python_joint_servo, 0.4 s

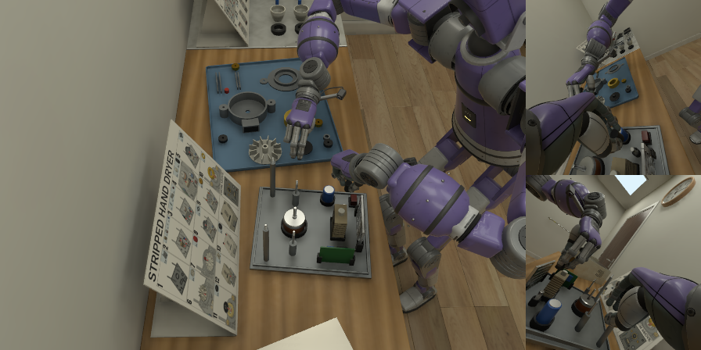R joints 93 75 -87 129 5 -12 68, 481 -121 132, 41 40 -82, 58 58 57, 12, tips 15 34 125, 24 60 125, 7 60 126, -10 40 66. L joints 104 43 -75 112 100 -65 -27, 424 27 139, -4 -1 -100, 4 100 -1, 10, tips 15 -34 124, 24 -59 125, 6 -58 125, -10 -43 56. Torso joints 393. Base. Camera 906 559 1027, -27 -57 -78, -90 44 -1
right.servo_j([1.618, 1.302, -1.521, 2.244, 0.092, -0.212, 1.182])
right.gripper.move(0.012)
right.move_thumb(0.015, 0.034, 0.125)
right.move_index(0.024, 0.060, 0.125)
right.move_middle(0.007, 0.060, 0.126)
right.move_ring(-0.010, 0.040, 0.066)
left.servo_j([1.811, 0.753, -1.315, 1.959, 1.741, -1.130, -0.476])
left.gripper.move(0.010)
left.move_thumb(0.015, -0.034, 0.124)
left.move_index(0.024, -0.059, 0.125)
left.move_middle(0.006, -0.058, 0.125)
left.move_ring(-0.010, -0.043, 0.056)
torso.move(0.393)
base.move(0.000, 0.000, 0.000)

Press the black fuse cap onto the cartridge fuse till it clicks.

right.servo_j([1.617, 1.301, -1.520, 2.244, 0.091, -0.212, 1.183])
right.move_middle(0.006, 0.060, 0.126)
right.move_ring(-0.010, 0.040, 0.067)
left.servo_j([1.786, 0.757, -1.324, 1.955, 1.720, -1.113, -0.487])
left.gripper.move(0.000)
left.move_thumb(0.016, -0.043, 0.121)
left.move_index(0.022, -0.052, 0.123)
left.move_middle(0.006, -0.054, 0.123)
left.move_ring(-0.010, -0.044, 0.056)
base.move(0.000, 0.000, -0.001)
